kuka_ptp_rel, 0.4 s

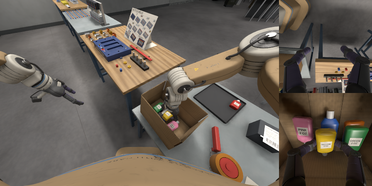R joints 99 11 -122 109 -65 -6 152, 343 -174 57, 7 -11 -99, 83 56 -1, 41, tips 0 -29 146, 0 29 146. L joints 105 66 -97 122 -74 2 12, 381 332 190, 24 -19 -95, 70 71 3, 80, tips 0 48 146, 0 -48 147. Torso joints 489. Base. Head 0 52. Camera 98 2 591, 61 0 -79, 0 -100 0

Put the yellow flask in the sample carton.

R: PTP_REL {A1 -0.53, A2 0.05, A3 0.01, A4 -0.40, A5 -0.02, A6 -0.33, A7 -0.34}
R: GRIP(40.3)
R: SET_thumb({thumb_x 0.0, thumb_y -14.4, thumb_z 3.5})
R: SET_index({index_x 0.0, index_y 20.9, index_z 5.4})
L: PTP_REL {A1 0.02, A2 -0.12, A3 0.00, A4 -0.17, A5 -0.03, A6 0.06, A7 -0.04}
L: GRIP(80.0)
